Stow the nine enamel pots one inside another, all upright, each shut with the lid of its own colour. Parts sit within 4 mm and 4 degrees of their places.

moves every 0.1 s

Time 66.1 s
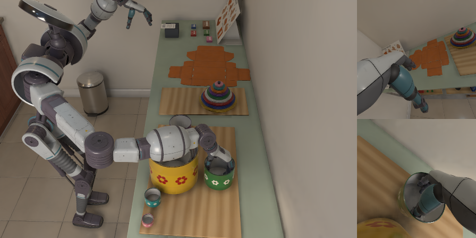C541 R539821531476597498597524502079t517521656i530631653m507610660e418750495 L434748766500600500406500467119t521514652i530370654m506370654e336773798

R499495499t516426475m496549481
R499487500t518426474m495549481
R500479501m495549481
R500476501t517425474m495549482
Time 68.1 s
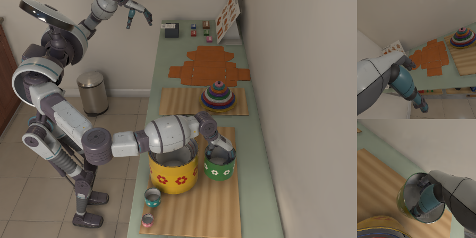C541 R539803531476597499597524502077t519520657i530631653m505605659e418741493 L434748766500600500406500467119t521514652i530370654m506370654e337773798

R500447500t509428474m496553482e502478500
R500446500t512428474e502478501
R500447500t513429475m497553483e503478502
R500451500e503480503
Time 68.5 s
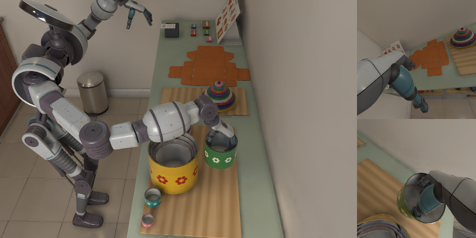C541 R539779530476597499597524502078t516520656i530631653m505605659e419732493 L434748766500600500406500467119t521514652i530370654m506370654e337773798

R497460501m498553483e502484502
R492469502m498552482e495487497
R484478502m498551482
R473483502t512428475
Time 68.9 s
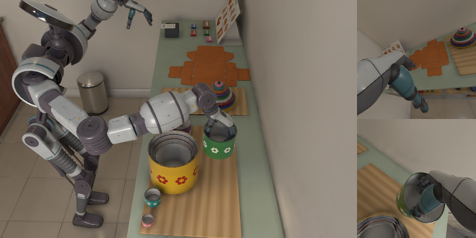C541 R535766531476597499597524502078t519520657i530631653m506605659e417727492 L434748766500600500406500467119t521514652i530370654m506370654e337773798

R464486503499500499500t513428475
R455490505t514428475m497551483
R449493507500501499500e465498474
R447497507500501500500t514428474m496552483e462499474
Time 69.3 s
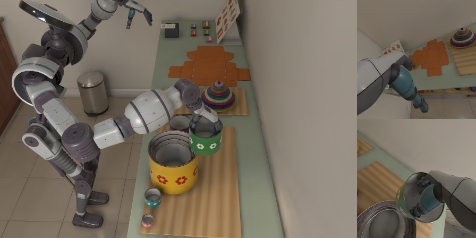C541 R521762532478597498597522501077t520520657i530631653m507605659e405726482 L434748766500600500406500467119t521514652i530370654m506370654e337773798

R448499506500501500500t514427474e464500477
R452502506t515427474m495552483e466502480
R457503505500500500500t514427473
R463504505499500500500t515427473
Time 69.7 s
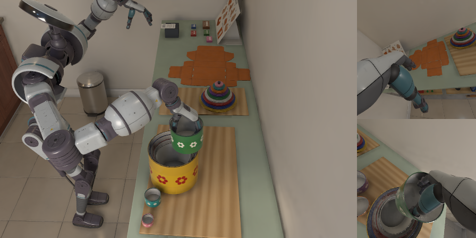C541 R498763535479598497598521500077t523521657i530631653m507605659e391727473 L434748766500600500406500467119t521514652i530370654m506370654e337773798

R468507504m494551482
R474509504t514427473
R480512502t514428474
R486515502t513428475
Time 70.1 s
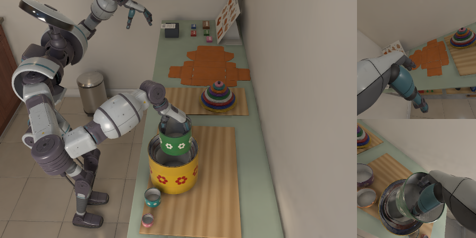C541 R487767536479598496598521499077t521520657i530631653m506604658e383729469 L434748766500600500406500467119t521514652i530370654m506370654e337773798

R491519501t511429475m494553483
R495526501
R498529500500501500500t511429475e495505498
R500524500
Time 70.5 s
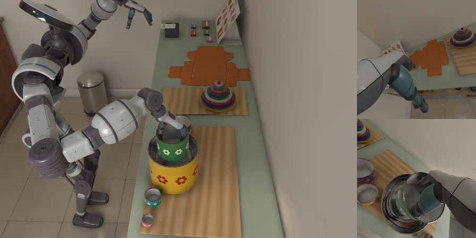C541 R485777536479598496598521499077t520520657i530631653m506604659e380731468 L434748766500600500406500467119t521514652i530370654m506370654e337773798

R500516500t512429476
R500508500m495553483
hold
Rt511429476m496552483
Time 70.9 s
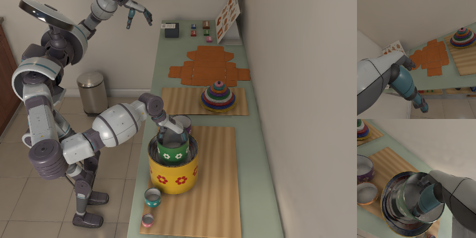C541 R485782536479598497598521499077t521521657i530631653m505606659e379732468 L434748766500600500406500467119t521514652i530370654m506370654e337773798

hold
Rm496551482
Rt509429476m496551482
Rt510429475
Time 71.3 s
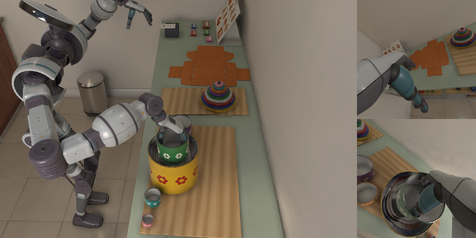C541 R485782536479598497598521499077t520521657i530631653m506605659e379732468 L434748766500600500406500467119t521514652i530370654m506370654e337773798

hold
Rt509429475
Rt510429475m497553483
Rt511429475
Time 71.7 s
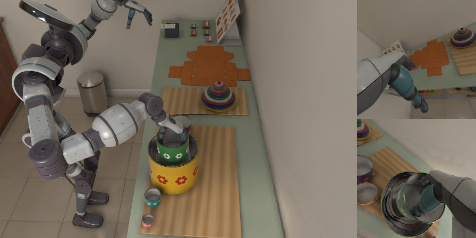C541 R485782536479598497598521499077t518520657i530631653m506605659e379732468 L434748766500600500406500467119t521514652i530370654m506370654e337773798

Rt514429476
R499500501t514430476
R499504502499500500500
R499508503m497551482
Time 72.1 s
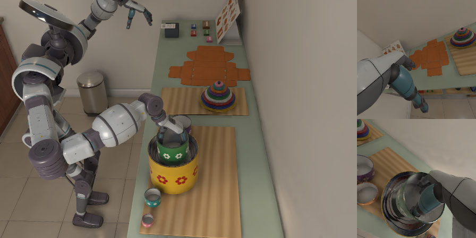C541 R484782537479598496598521499078t520520657i530631653m506606659e379733468 L434748766500600500406500467119t521514652i530370654m506370654e337773798

R500512502t510430476
R500514501t512430476
R500518500m496552483
R499521500500500500500t514430476
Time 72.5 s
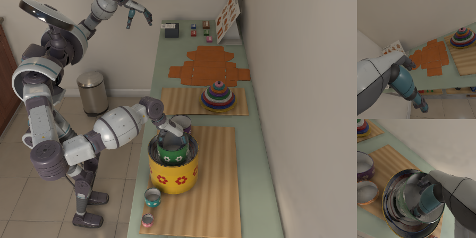C541 R485789537479598496598521499077t519520657i530631653m507604659e380735468 L434748766500600500406500467119t521514652i530370654m506370654e337773798

R499527500
R500532500m495552483
R500534500e501507501
R500534500e500506500
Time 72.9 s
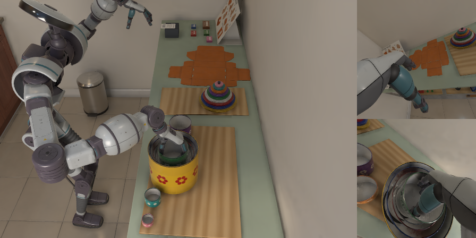C541 R484800537478597496598522499077t520520657i530631653m507605659e380738468 L434748766500600500406500467119t521514652i530370654m506370654e337773798

R500532501t513430476
R499530501t514430476
R499523500
R500516500t514430476
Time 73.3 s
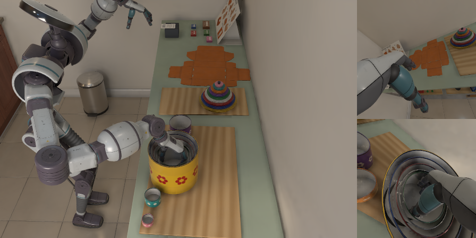C541 R484814537478597496598522499077t522521657i530631653m506605659e380742469 L434748766500600500406500467119t521514652i530370654m506370654e337773798

R500511500
R500507500
hold
hold
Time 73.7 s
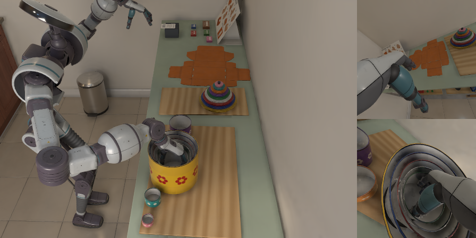C541 R485818537478598496598522499077t521521657i530631653m506605659e380743469 L434748766500600500406500467119t521514652i530370654m506370654e337773798

Rt511430476m495552482
Rt510430477
Rt510431477
hold
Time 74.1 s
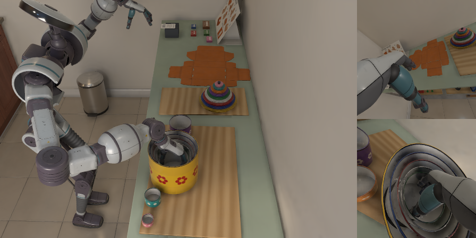C541 R484818537478598496598522499077t521520657i530631653m506604658e380743469 L434748766500600500406500467119t521514652i530370654m506370654e337773798

Rt512430477m494553483
hold
Rt511430477
Rt511430476
Rt509430476m495552482
hold
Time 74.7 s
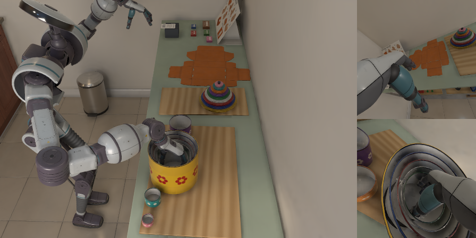C541 R484818537478598496598522499077t519520657i530631653m506605659e380743469 L434748766500600500406500467119t521514652i530370654m506370654e337773798

Rt509430476
hold
Rt510431477
Rt512432477
hold
Rt514432478
Rt514433478m496552483
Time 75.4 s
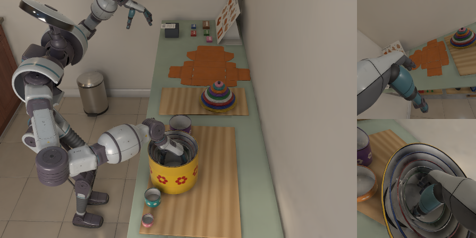C541 R484818537478598496598522499077t519520657i530631653m506605659e380743469 L434748766500600500406500467119t521514652i530370654m506370654e337773798

Rt509455491i500498501m498507495
Rt504471496i500495502m500492496
Rt502477496i500491501m500490496
R500499500t501484496i500489501m500498499
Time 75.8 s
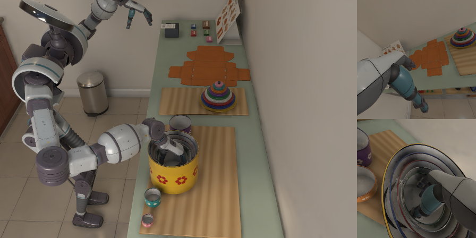C541 R485818537479598496598521499071t521516656i530623655m506590654e380743469 L434748766500600500406500467119t521514652i530370654m506370654e337773798

Rt501488497i500490500m500503500
Rt501492498i500491500
Rt501495499i500490500
Rt501498499i500489500
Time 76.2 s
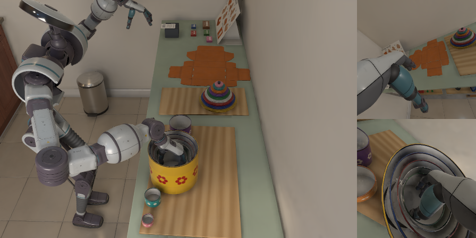C541 R485818537479598496598521499060t521519654i530611655m506589654e380743469 L434748766500600500406500467119t521514652i530370654m506370654e337773798

R500500500t501500499i500489500
Rt501503500i500489500
Ri500489500
Rt501505500i500498500m500501500
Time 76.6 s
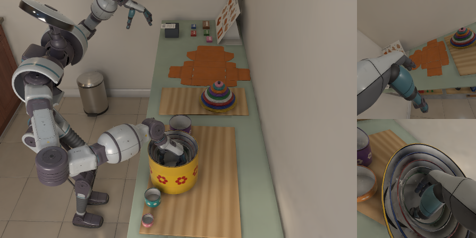C541 R484818537479598496598521499051t521523653i530597655m506592654e380743469 L434748766500600500406500467119t521514652i530370654m506370654e337773798

Rt501517497i500493499m500496499
Rt502522495i500490498m500494498
Rt500495500i500497500m500503500
Rt499486502
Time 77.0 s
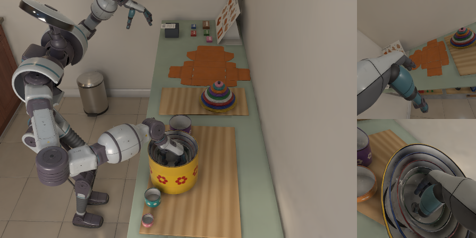C541 R485818537479598496598521499037t522533652i530591654m506591653e380743469 L434748766500600500406500467119t521514652i530370654m506370654e337773798

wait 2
Rm499501501
Rt500498500
hold
R501500500m500501500
Rt500498500
R501500500t500497501
R501501500
hold
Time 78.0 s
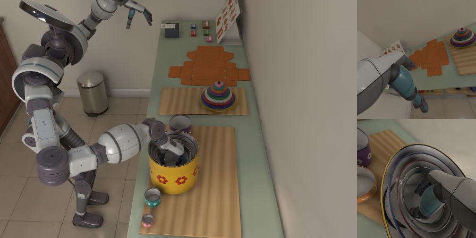C541 R485818537479598496598521499051t521522654i530594655m506593655e380743469 L434748766500600500406500467119t521514652i530370654m506370654e337773798

R501500500
Rt501498500
R501500500m500502499
hold
Rt501498499
Rm500503500
Rm500504500
Rm500504501
hold
Rm500504501
R501500501t500495500
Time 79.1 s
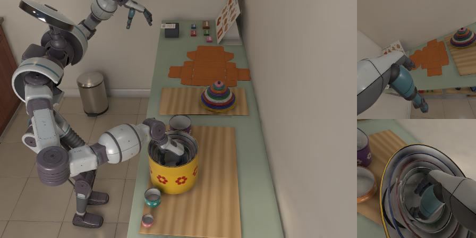C541 R485818537479598496598521498049t522524653i530594655m506594655e381743469 L434748766500600500406500467119t521514652i530370654m506370654e337773798

Rt500495501
Rt500494501
hold
hold
R500488501
